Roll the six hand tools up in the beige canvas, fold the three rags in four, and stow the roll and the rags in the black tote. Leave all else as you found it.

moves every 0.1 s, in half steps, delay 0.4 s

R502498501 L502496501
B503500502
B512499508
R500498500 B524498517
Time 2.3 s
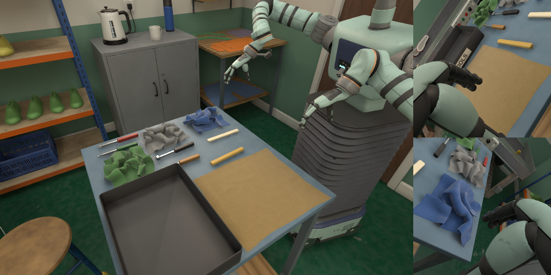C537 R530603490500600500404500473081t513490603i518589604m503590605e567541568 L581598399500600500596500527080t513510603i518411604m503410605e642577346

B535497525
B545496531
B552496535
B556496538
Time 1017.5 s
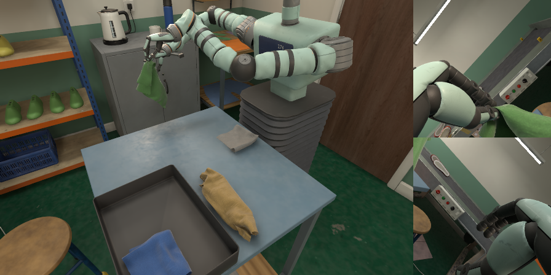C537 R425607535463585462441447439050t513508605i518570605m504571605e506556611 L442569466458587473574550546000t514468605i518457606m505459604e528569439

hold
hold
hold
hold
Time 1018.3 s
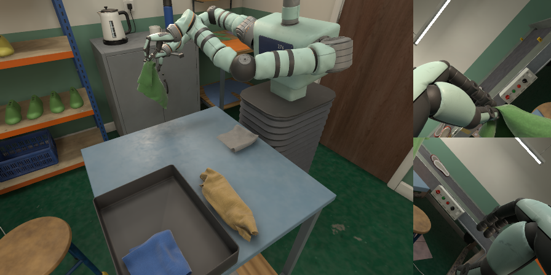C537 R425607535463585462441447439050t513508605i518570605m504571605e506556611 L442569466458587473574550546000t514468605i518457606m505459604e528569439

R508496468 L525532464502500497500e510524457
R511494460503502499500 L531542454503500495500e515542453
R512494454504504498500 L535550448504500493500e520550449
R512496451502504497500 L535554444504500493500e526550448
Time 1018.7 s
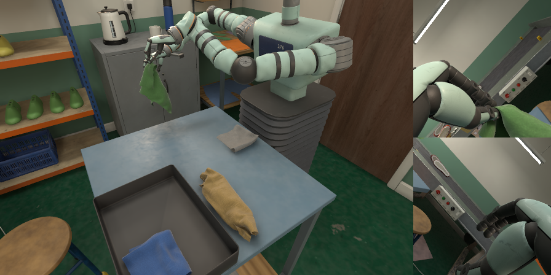C537 R426607533463585462441447439050t513508605i518570605m504571605e506556611 L443572464458587474574549546000t514468605i518457606m505459604e529570436

R512496454502502497500 L535554444504500493500e530546448
R514496455504502498500 L536554447504502493500e535542448
R515498453505502496500 L537556448504502493500
R516500451505502496500 L536556447504502493500
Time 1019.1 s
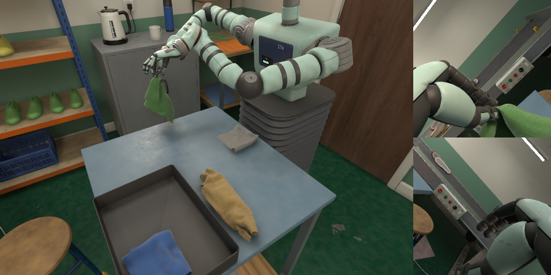C537 R427607523464586465438449440050t513508605i518570605m504571605e500552606 L449582453461589476576545547000t514468605i518457606m505459604e532579425

R516502451505502496500 L534556446504502490500
R514502452505502496500 L534556446504502490500
R514500452503502495500 L534556446504504493500
R514500452503502495500 L536554447504504493500
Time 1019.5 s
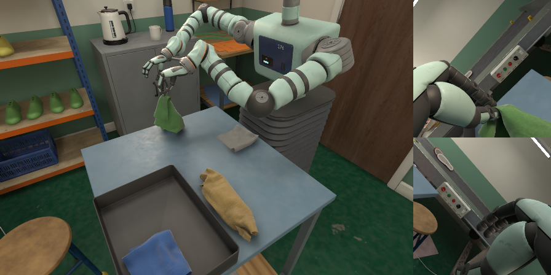C537 R430608513466588468436453440050t513508605i518570605m504571605e494553602 L457596441465592480579540547000t514467605i518457606m505459604e540589413

R514502455505502496500 L535548448505502492500
R515504457505502496500 L531542451505502492500
R513504461503502495500 L529538454504504493500
R513506464503502495500 L529536454503504492500
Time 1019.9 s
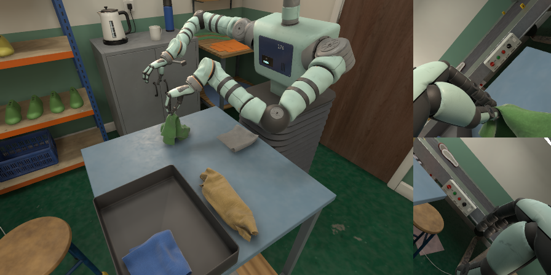C537 R432609502468590471433457439050t513508605i518570605m504571605e488560597 L464609430470594483582534546000t514467605i518456606m505459604e550597403

R513506464505502496500 L530534455503502492500
R513506461505502496500e475518461 L530532455504502493500
R513506461503502495500e477518462 L529532454504502493500
R513506464503502495500 L528532456504502493500e535494475
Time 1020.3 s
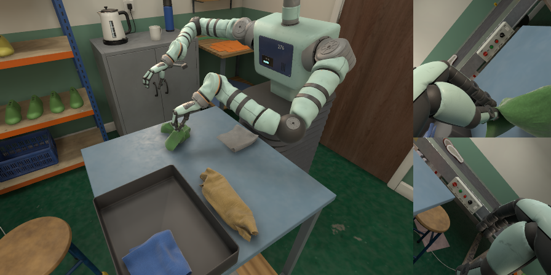C537 R435611493472592475430462439050t513508605i518570605m504571605e482567591 L471619419476596487585527545000t514467605i518456606m505459604e561600394

R513506468504502498500 L524528461504502493500
R509502478504500498500 L521520471503502495500
R507500485501500498500 L514512481500502496500
L508504491
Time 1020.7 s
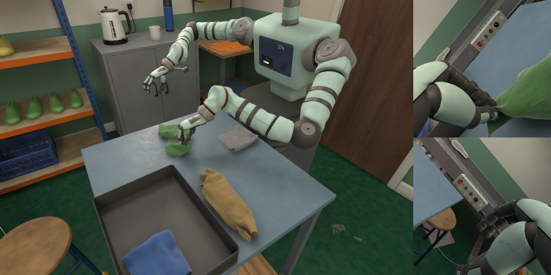C537 R437613485475594478428467439050t513508605i518570605m504571605e478571583 L477627409481598490587521544000t514467605i518456606m505459604e570601388

L504498498500500500500
hold
R503496499
hold
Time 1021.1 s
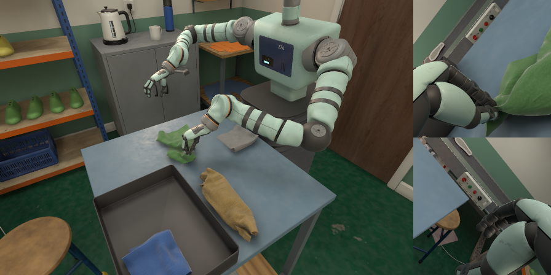C537 R438614480476595480427469439050t513508605i518570605m504571605e475574578 L481632403485598492589517543000t514467605i518456606m505459604e576600385

hold
L502498501
L501498503
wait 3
R504500490501500498500t500501500i500499500
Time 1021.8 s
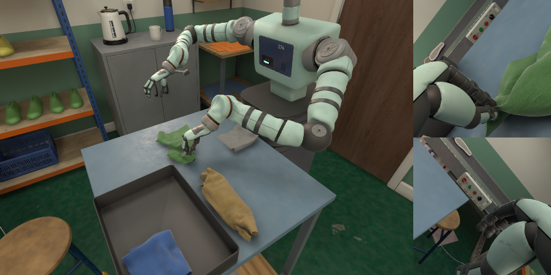C537 R438614480476595480427469439050t513508605i518570605m504571605e475574578 L480632403484598492589518543000t514467605i518456606m505459604e576600385

R505502480502498497500t500508500i500495500m500498500
R507504469504498498500t500502500i500498500
R509506459505498496500t500506500i500496500m500497500
R512508444506496494500t501515497i500490498m500494499
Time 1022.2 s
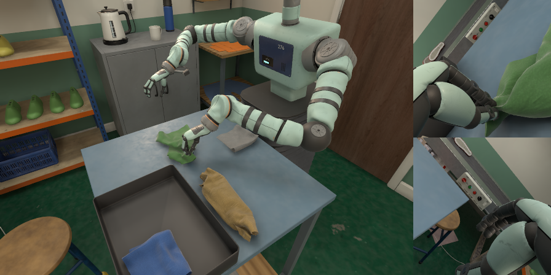C537 R439614480476595480427469439050t513508605i518570605m504571605e475574578 L480632404484598492589518543000t514467605i518456606m505459604e575601385

R512512435507494493500t500502500i500498500m500499500
R514514429507494493500t500495500i500503500m500500501
R515514427507494493500m500501501
R517516428508496491500
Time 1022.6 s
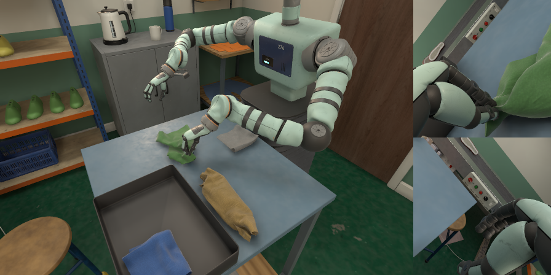C537 R440616472480596483427473437041t513514605i518566605m504568605e472577571 L480632404484598492589518543000t514467605i518456606m505459604e575601385

R519518432508498491500
R520522434508498491500
R518524438508500491500
R516520448507500493500
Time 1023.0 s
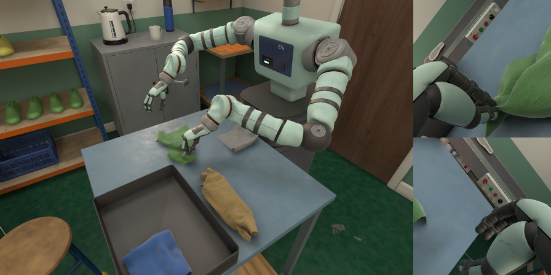C537 R443620456487598488429482432041t513513604i518566605m504567606e469581555 L480632404484598492589518543000t514467605i518456606m505459604e575601385

R514514459506500494500
R511510471505500496500
R508506484
R504500493
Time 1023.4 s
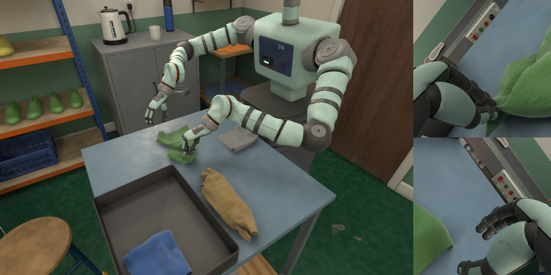C537 R447627441495600495428493431042t513512604i518566605m504567606e470584534 L480632403484598492589518543000t514467605i518456606m505459604e576601385

hold
hold
hold
hold
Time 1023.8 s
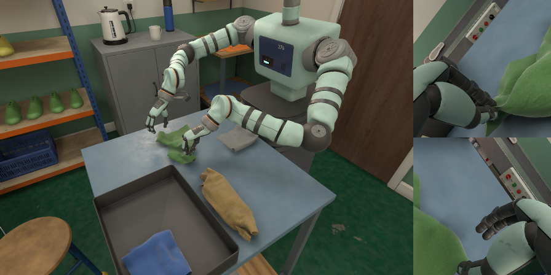C537 R448629436497600498428496430042t513512604i518566605m504567606e471585529 L480632403484598492589518543000t514467605i518456606m505459604e576601385

R501498503
R499498502
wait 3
R503506502501502498500
R504516500501504498500
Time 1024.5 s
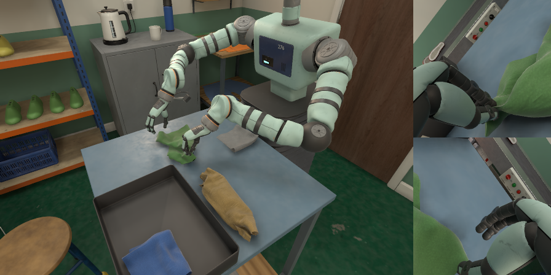C537 R448629436497600497428496430042t513512604i518566605m504567606e471585529 L480632403484598492589518543000t514467605i518456606m505459604e576601385

R504520498501506498500e504506486
R504522498501506498500e505506484
R504526498501506498500
R506526499501506498500
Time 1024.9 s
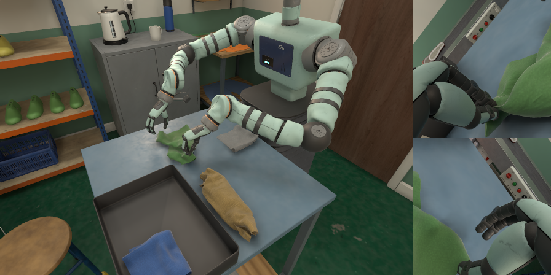C537 R448630436498600498427497431042t513512604i518566605m504567606e471585528 L480632403484598492589518543000t514467605i518456606m505459604e576601385

R504522500503506499500
R503516499503506499500
R503508499
hold
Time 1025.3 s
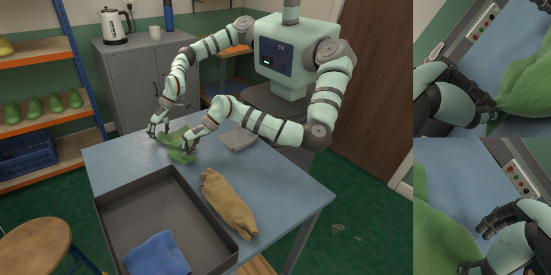C537 R449636435499600499424499435042t513512604i518566605m504567606e472587526 L480632403484598492589518543000t514467605i518456606m505459604e576600385

hold
Rt500506501i500495501m500495500
Rt500506500
Ri500495500m500495500
